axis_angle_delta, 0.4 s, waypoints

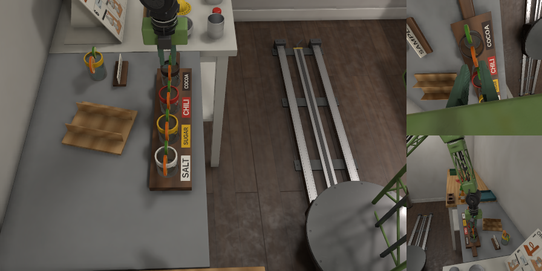R 776 -176 123, 0 0 -100, -99 -11 0, 20. Base. Camera 618 567 881, 4 -56 -83, -100 -9 1

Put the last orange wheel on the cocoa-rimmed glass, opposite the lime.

position: 1.6 1.4 8.1; rotation: 0.29 0.95 -0.08 0.1; gripper: 6.0
base: 0.0 0.0 0.0
